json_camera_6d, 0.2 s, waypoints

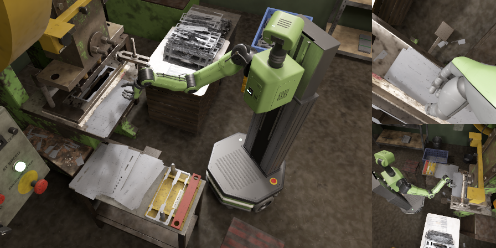R -328 -188 1576, -89 -11 44, 26 67 70, 19, tips 15 30 124, 21 64 126, 4 64 125, -13 65 121. Base. Camera 1978, 1 -61 -79
{"arm": {"position": [-0.328, -0.188, 1.576], "rotation": [0.373, -0.737, 0.564, 0.263, 0.667, 0.697], "gripper": 0.019, "thumb": [0.015, 0.030, 0.124], "index": [0.021, 0.064, 0.126], "middle": [0.004, 0.064, 0.125], "ring": [-0.013, 0.065, 0.121]}, "base": [0.000, 0.000, 0.000]}

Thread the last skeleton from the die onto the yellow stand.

{"arm": {"position": [-0.370, -0.198, 1.587], "rotation": [0.412, -0.724, 0.553, 0.303, 0.681, 0.667], "gripper": 0.019, "thumb": [0.015, 0.029, 0.124], "index": [0.021, 0.064, 0.126], "middle": [0.004, 0.064, 0.125], "ring": [-0.013, 0.065, 0.121]}, "base": [0.000, 0.000, 0.000]}
